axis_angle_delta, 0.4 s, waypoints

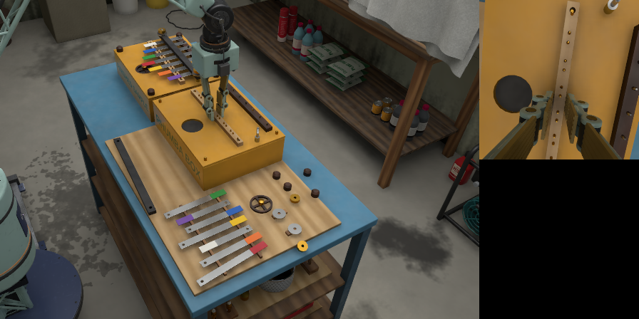R 792 -137 146, 0 0 -100, 100 0 0, 22. Base. Camera 206 -1215 1072, 39 62 -68, 86 -51 3

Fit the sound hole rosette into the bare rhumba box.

position: 0.0 0.0 0.8; rotation: 0.52 0.17 -0.84 0.1; gripper: 2.8
base: 0.0 0.0 0.0
